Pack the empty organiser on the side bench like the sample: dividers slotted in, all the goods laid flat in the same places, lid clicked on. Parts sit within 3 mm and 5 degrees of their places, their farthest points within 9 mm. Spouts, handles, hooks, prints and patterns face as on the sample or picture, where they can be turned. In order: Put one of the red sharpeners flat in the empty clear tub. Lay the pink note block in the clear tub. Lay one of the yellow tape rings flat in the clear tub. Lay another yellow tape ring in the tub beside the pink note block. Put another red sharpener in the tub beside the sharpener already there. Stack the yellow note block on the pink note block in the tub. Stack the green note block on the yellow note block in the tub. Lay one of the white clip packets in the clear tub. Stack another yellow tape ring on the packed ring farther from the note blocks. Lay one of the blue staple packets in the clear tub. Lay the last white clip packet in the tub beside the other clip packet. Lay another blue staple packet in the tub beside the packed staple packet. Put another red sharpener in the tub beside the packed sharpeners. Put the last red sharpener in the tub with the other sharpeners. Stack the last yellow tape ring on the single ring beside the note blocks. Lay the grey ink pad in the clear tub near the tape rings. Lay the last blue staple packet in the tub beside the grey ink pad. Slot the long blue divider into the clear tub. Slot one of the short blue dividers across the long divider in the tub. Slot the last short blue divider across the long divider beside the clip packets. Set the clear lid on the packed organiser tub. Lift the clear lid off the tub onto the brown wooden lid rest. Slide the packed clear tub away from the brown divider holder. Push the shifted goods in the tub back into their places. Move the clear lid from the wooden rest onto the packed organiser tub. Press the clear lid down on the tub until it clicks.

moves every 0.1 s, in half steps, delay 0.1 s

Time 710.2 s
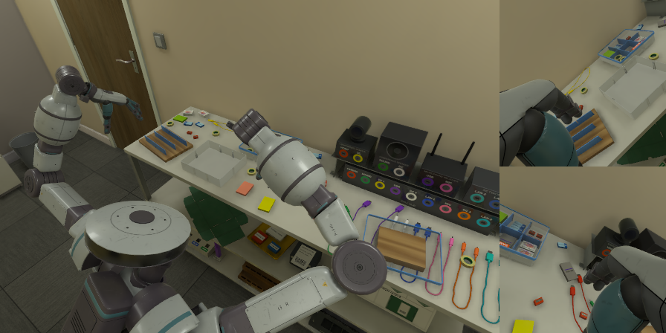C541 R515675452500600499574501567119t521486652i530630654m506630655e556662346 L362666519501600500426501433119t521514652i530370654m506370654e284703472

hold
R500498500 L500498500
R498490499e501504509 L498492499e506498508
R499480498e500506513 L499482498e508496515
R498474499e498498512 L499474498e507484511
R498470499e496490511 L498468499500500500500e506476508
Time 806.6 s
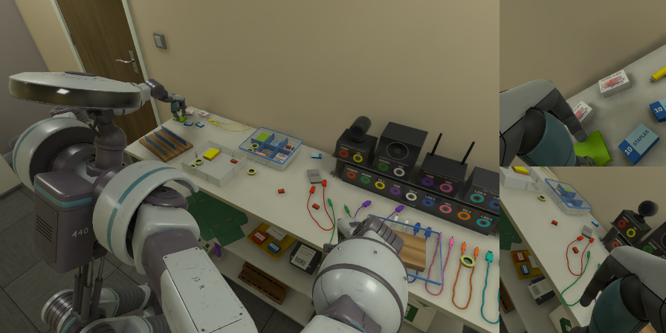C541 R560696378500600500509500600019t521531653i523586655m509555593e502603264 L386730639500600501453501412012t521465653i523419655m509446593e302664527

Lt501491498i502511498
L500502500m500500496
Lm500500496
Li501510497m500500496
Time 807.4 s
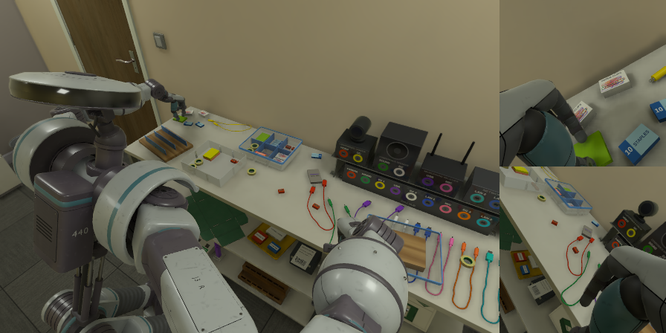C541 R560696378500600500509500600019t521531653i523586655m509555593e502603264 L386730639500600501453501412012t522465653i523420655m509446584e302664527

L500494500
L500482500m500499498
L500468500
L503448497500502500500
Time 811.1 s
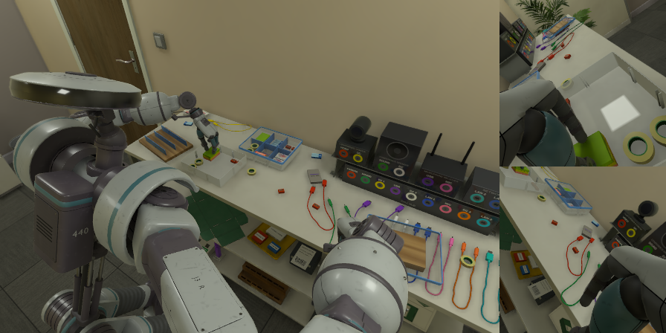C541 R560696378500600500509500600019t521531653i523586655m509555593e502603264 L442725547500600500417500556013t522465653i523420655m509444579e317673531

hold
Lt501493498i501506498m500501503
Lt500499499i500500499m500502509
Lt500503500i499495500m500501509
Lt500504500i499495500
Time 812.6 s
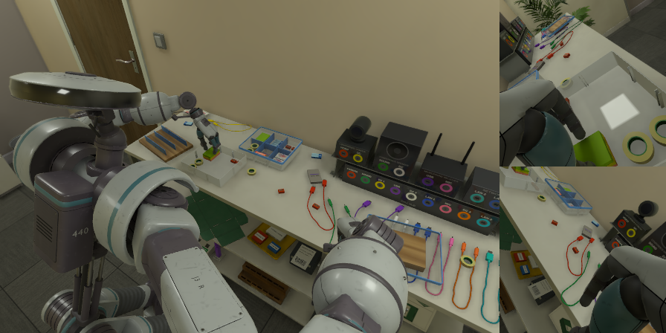C541 R560696378500600500509500600019t521531653i523586655m509555593e502603264 L442725547498600502417497556022t521471653i523413655m508446593e318673531

L520508498523500534500e565478526
L518512497526500537500
L511518493524500537500
L503510497518500524500
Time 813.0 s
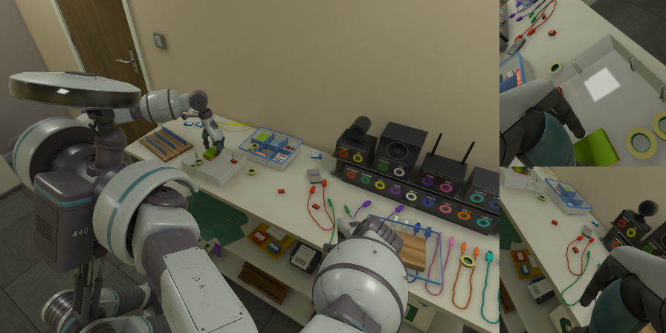C541 R560697378500600500509500600019t521531653i523586655m509555593e502603264 L444726548475595517421470553024t521473653i523411655m508446593e330669536

L497506503510500514500
L489502507
L489502507
L489502507i499500500
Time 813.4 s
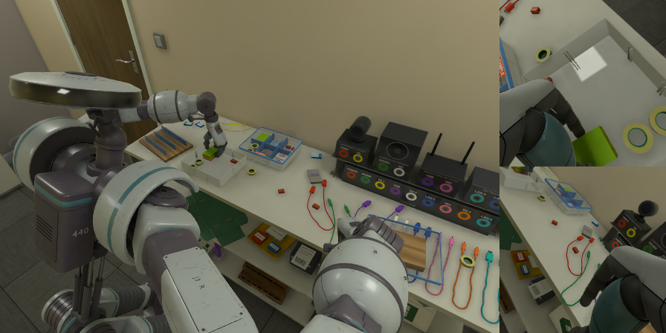C541 R560696378500600500509500600019t521531653i523586655m509555593e502603264 L443727548463590525425456550024t521473653i523411655m508445593e336668538

L492500506
L494500505i499499500
hold
L498500501
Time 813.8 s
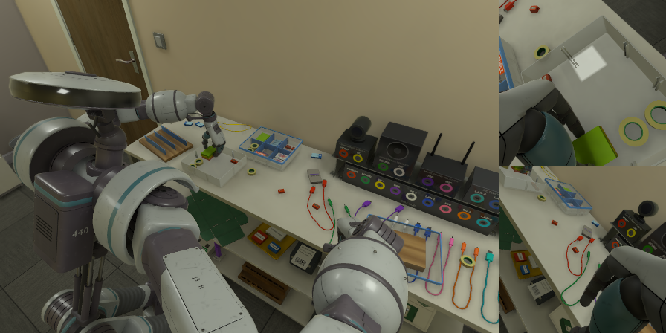C541 R560696378500600500509500600019t521531653i523586655m509555593e502603264 L442728549464590525425456550025t521473653i522411655m508445593e334668537

hold
hold
hold
L498500501i500501500
hold
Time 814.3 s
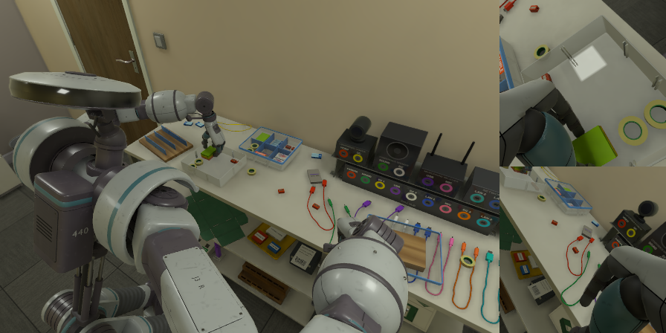C541 R560696378500600500509500600019t521531653i523586655m509555593e502603264 L441728550464590525425456550025t521473653i522410655m508445593e334668537

L495500503
L495502503
hold
hold
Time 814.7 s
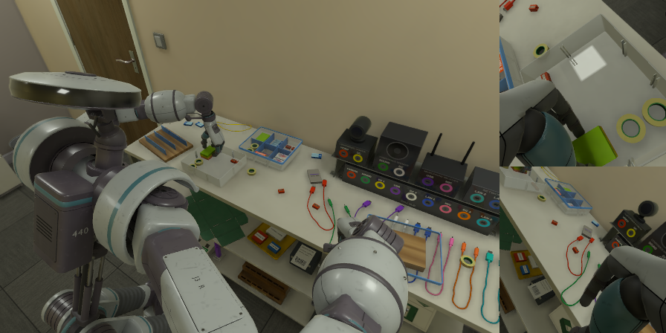C541 R560696378500600500509500600019t521531653i523586655m509555593e502603264 L440728550464590525425456550025t521473653i522411655m508446593e333668537

L500500500
hold
L500498500
L502490499
L504478499499498498500
L500460508494494492500
L490446524491486487500t500499500i500502500
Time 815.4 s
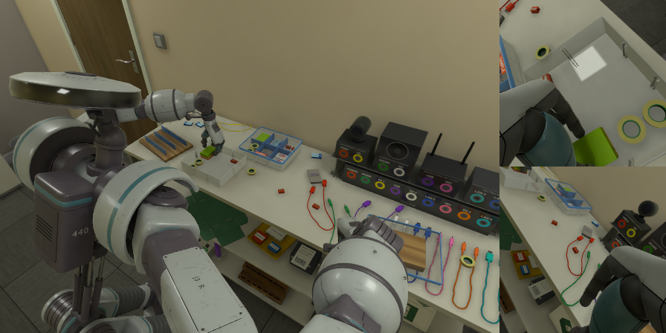C541 R560696378500600500509500600019t521531653i523586655m509555593e502603264 L441725550464590525425456550025t521473653i522411655m508446593e333667537

L479448548491474487500t500496500i501505500e461476496
L469462572493460488500t500492500e454478494
L462480595496448486500t500496500i501505500e447488488
L453494611496438486500t500497500i500505500e446492485
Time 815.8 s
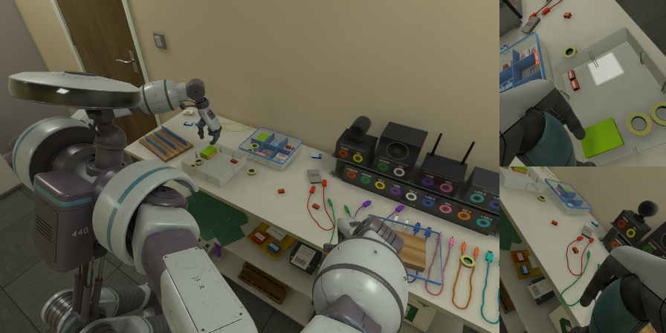C541 R560696378500600500509500600019t521531653i523586655m509555593e502603264 L437715559469594513413467536019t521470653i523414655m508446593e326663537

L449498618498432487500t500497500i500505500e450488487
L448500620500430487500i500503500
L448500622504430487500t500501500
L446498621506430487500t500497499i500505499m500500499
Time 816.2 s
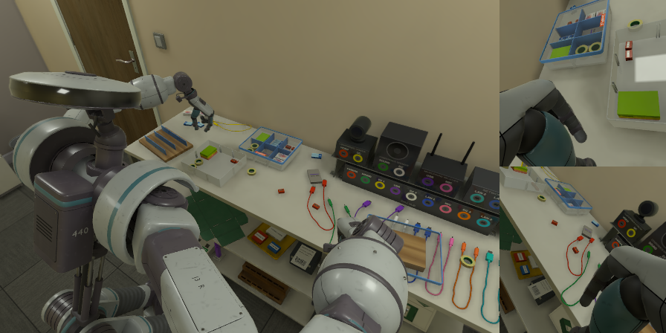C541 R560696378500600500509500600019t521531653i523586655m509555593e502603264 L427714583476597497403476491012t522466653i523420655m508446593e315661534

L446500620507430490500t500500501i500501500m500500501
L446500620509430490500t500499500i500501500m500500501e481492494
L449502618512432489500t500497499i500503499m500500499e487492496
L449500618511432491500t500499500i500498500m500500499e498496499
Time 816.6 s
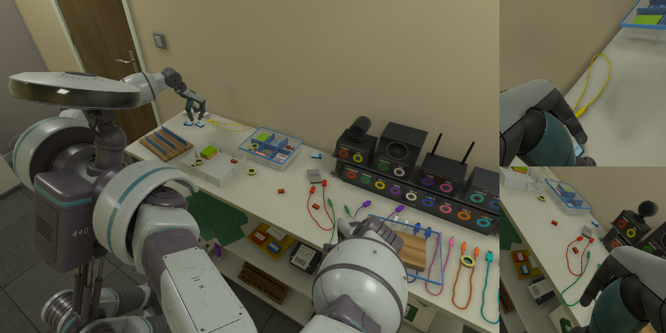C541 R560696378500600500509500600019t521531653i523586655m509555593e502603264 L416714608488599491419484443011t521465653i523422655m508446593e310660532

L449500618512430493500m500501500e510500503
L450502616514430494500m500500501e520504508
L453506613516434496500e532506512
L455510605515440498500e541506515
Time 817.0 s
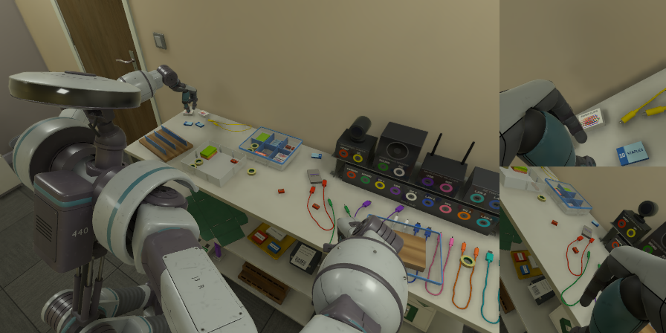C541 R560696378500600500509500600019t521531653i523586655m509555593e502603264 L405714634498600494457494410010t521464653i523420655m508446593e313660533

L468516582511458499500
L479520554508478502500
L490516526
L497506510504498501500
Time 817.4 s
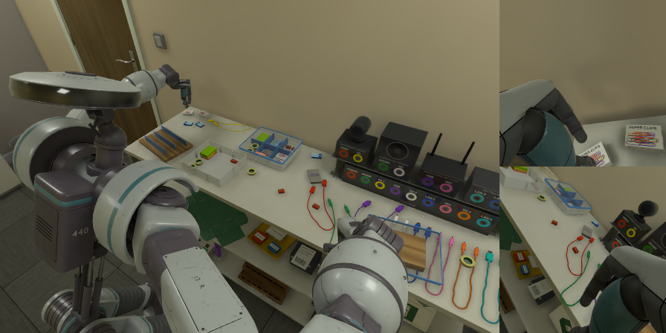C541 R560696378500600500509500600019t521531653i523586655m509555593e502603264 L397717652501600500488500401011t521464653i523420655m509446593e321661536

hold
hold
hold
hold
